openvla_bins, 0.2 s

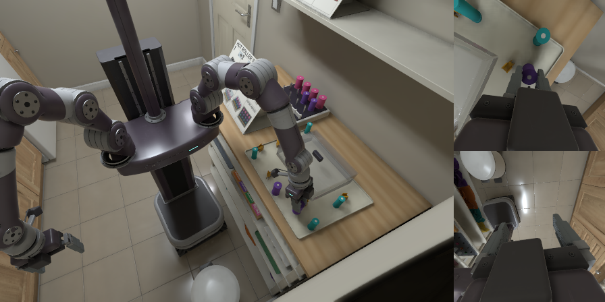R -478 306 649, 0 61 79, -86 41 -31, 94. L 267 197 826, 21 75 62, -71 56 -43, 31. Base. Camera 840, 0 -62 -79

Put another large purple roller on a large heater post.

128 128 128 128 128 128 255 132 103 113 128 125 124 0 128 128 128
